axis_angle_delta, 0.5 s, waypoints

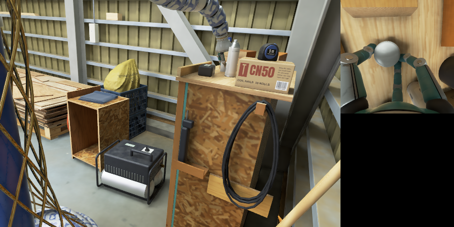R 874 -505 1058, 34 -25 -91, -58 -81 0, 34, tips 0 -57 147, 7 6 147, -6 5 146. Camera -381 -831 1201, 83 44 -34, 49 -87 8

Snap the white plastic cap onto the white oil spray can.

position: 0.0 -0.1 1.3; gripper: 1.8; thumb: 0.0 1.5 -0.1; index: -0.8 -0.9 -0.6; middle: 0.7 -0.9 -0.7
